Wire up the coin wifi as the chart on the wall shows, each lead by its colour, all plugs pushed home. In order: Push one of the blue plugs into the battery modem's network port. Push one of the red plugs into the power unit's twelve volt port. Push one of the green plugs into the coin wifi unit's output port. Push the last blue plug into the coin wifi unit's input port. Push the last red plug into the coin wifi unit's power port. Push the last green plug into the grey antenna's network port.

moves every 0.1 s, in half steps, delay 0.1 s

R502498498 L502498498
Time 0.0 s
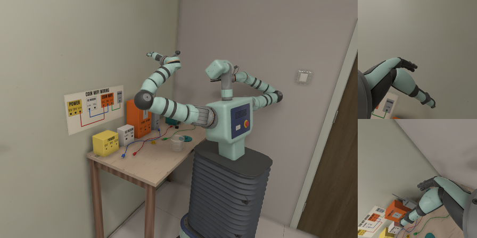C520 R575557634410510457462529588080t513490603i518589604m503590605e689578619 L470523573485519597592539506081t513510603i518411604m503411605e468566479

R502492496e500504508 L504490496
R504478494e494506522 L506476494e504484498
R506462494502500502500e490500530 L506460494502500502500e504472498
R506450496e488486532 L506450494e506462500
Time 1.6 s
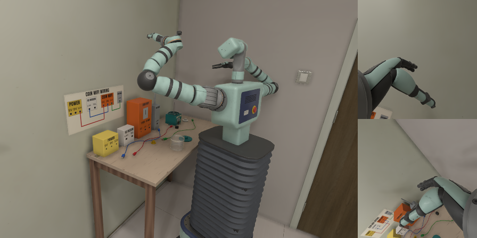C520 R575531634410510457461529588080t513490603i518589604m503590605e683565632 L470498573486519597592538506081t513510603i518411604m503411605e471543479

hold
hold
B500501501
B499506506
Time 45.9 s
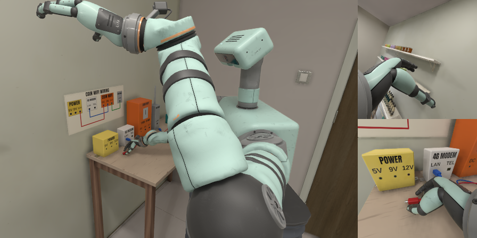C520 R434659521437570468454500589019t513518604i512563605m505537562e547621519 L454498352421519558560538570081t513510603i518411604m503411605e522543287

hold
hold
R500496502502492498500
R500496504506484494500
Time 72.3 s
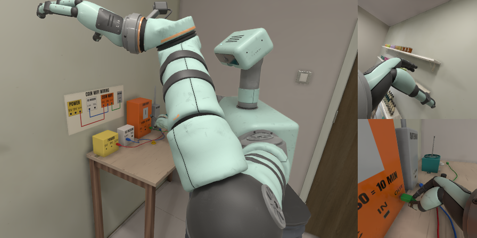C520 R467650599438571533547500588002t513528605i513550606m505537562e540623515 L454498352421519558560538570081t513510603i518411604m503411605e522543287

Rt500506500i500498499
Rt500506499i500498498
Rt501513495i502484494m500500499
Rt503521490i505476489m500500497
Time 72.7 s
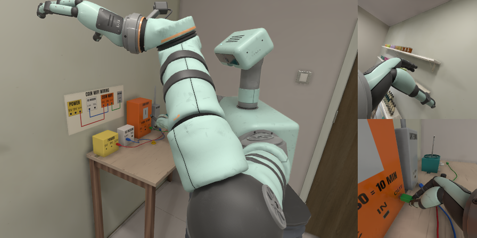C520 R467650599438571533547500588000t512531606i513548606m505536562e540623515 L454498352421519558560538570081t513510603i518411604m503411605e522543287

R500498500t502521491i504477490
R494498500t501516494i503484493m500500497
R490498502t501510497i502489496m500500497
R486498502
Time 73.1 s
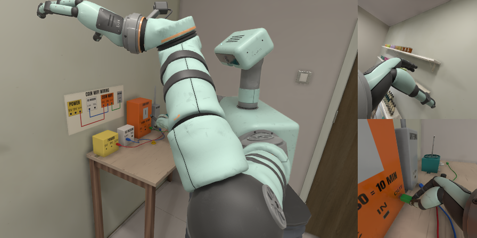C520 R467650599438571533547500588000t512532605i514544606m505536559e539623515 L455498352421519558560539570081t513510603i518411604m503411605e522543287

R484498504i502489496m500500499
R480500504m500500501
R476500506
R474500506
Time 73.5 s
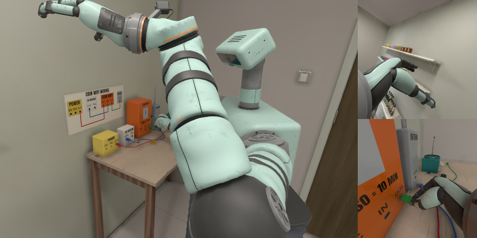C520 R467650599438571534548500588000t511532605i514546606m505537558e538622515 L455497352421519558560539570081t513510603i518411604m503411605e522543287

R474502506
hold
R476504506
hold
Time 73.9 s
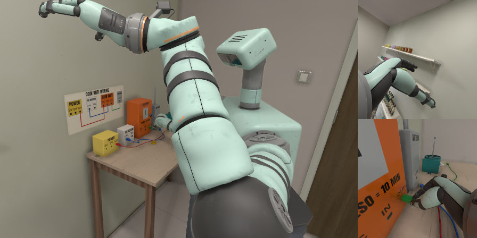C520 R466649600439571534548500588000t511533605i513546606m505537559e536621516 L456497351421519558560539570081t513510603i518411604m503411605e522543287

hold
R474504508
R472504508
R470504508
R472504508
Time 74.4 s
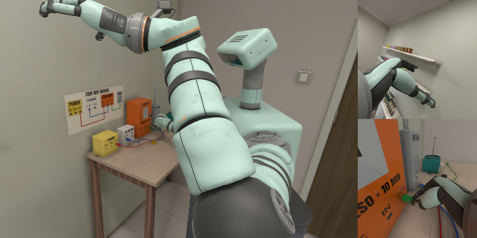C520 R465649600439571534548500588000t511533605i513546606m505537559e536621516 L456497351421518558560539570081t513510603i518411604m503411605e522543287

R482504504
R494504500e514502502
R500504496
R504504496
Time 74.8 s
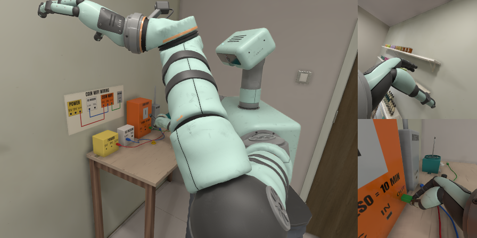C520 R466649599438571534548499588000t512533605i514546606m505537559e537621516 L455497352421519558560539570081t513510603i518411604m503411605e522543287

R504502496
hold
hold
R498498498t500508498
